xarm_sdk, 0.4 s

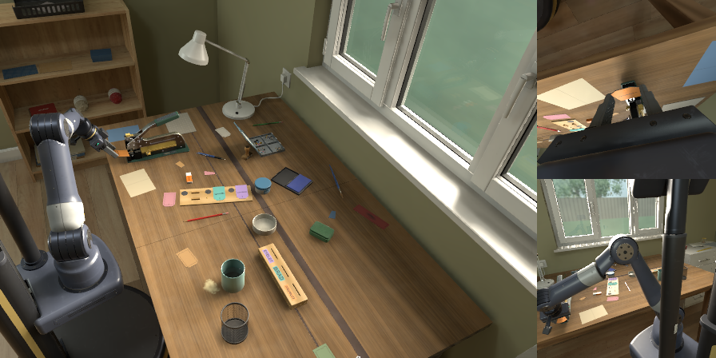R 370 422 818, 52 -12 -85, 20 98 -2, 47. Base. Camera -12 -1048 1929, 49 57 -66, 79 -61 5
arm.set_servo_cartesian([369.9, 422.1, 817.7, -178.7, 32.0, 169.3])
arm.set_gripper_position(361)
base.move(0.0, 0.0, 0.0)

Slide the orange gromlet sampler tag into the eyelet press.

arm.set_servo_cartesian([366.8, 424.7, 812.3, -178.4, 36.9, 169.5])
arm.set_gripper_position(284)
